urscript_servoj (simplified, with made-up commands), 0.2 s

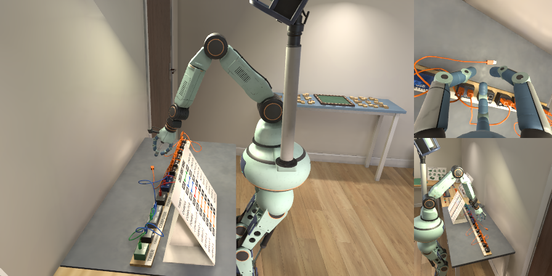R joints -3 35 119 52 -7 46, 524 6 129, 43 -7 -90, -10 -99 3, 29, tips 0 -23 147, 19 12 146, -19 11 147. Torso joints 313. Base. Camera 173 1377 843, 7 -91 -41, -99 -9 4
servoj([-0.0565, 0.6078, 2.0843, 0.9041, -0.1306, 0.7951])
rq_move(203)
set_thumb([0.000, -0.023, 0.147])
set_index([0.019, 0.012, 0.146])
set_middle([-0.019, 0.011, 0.147])
set_torso([0.313])
set_base([0.000, 0.000, 0.0000])

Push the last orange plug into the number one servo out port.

servoj([-0.1419, 0.6883, 2.0301, 1.1917, -0.3488, 0.6991])
rq_move(202)
set_index([0.020, 0.011, 0.147])
set_base([0.000, 0.000, -0.0003])
